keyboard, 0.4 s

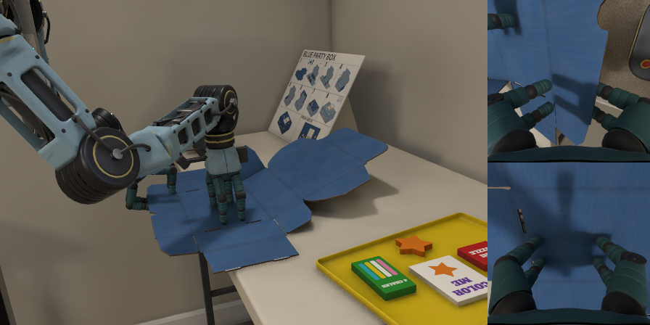R -67 373 886, 0 100 0, -27 0 96, 77, tips 19 -47 131, 19 47 131, -19 47 131, -19 -46 131. L -216 386 989, 51 85 14, -82 53 -23, 41, tips 19 29 113, 19 -29 113, -19 -29 113, -19 29 113. Base. Camera 389, -3 30 95, 100 9 0

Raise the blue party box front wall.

R> x1 L> d43 r45 w12 j2 x1
